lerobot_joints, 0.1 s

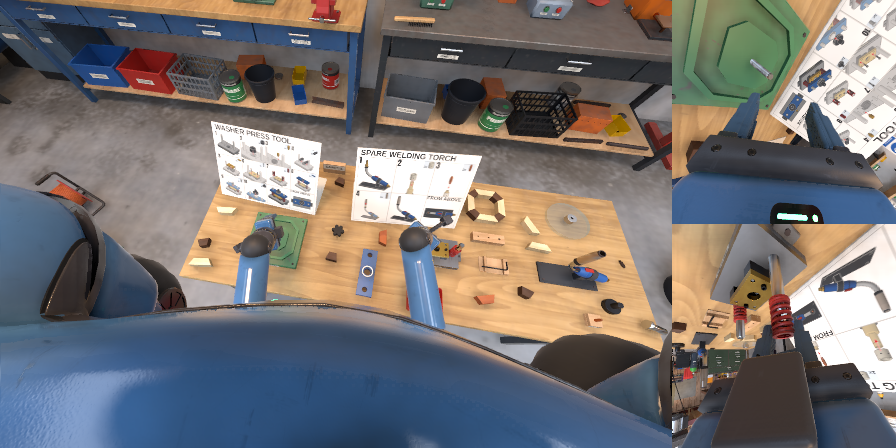R joints -13 -10 106 -32 -72 -124, 476 -243 143, 49 -41 -77, 64 77 0, 29. L joints 11 -24 116 0 -52 -80, 421 282 137, 63 12 -77, 71 31 63, 65. Torso joints 838. Base. Camera 91 10 923, 43 7 -90, 17 -99 0
{"right_j1.pos": -12.6, "right_j2.pos": -10.0, "right_j3.pos": 105.9, "right_j4.pos": -32.1, "right_j5.pos": -72.1, "right_j6.pos": -123.8, "right_grip.pos": 31, "left_j1.pos": 10.9, "left_j2.pos": -24.0, "left_j3.pos": 115.7, "left_j4.pos": -0.2, "left_j5.pos": -51.8, "left_j6.pos": -79.8, "left_grip.pos": 69, "t1.pos": 838.4, "forward.pos": 0.0, "left.pos": 0.0, "turn_left.pos": 0.0}

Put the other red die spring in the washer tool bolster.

{"right_j1.pos": -12.6, "right_j2.pos": -10.0, "right_j3.pos": 103.3, "right_j4.pos": -32.6, "right_j5.pos": -69.7, "right_j6.pos": -122.3, "right_grip.pos": 0, "left_j1.pos": 10.8, "left_j2.pos": -24.0, "left_j3.pos": 115.7, "left_j4.pos": -0.3, "left_j5.pos": -51.8, "left_j6.pos": -79.7, "left_grip.pos": 69, "t1.pos": 838.4, "forward.pos": 0.0, "left.pos": -0.1, "turn_left.pos": 0.0}
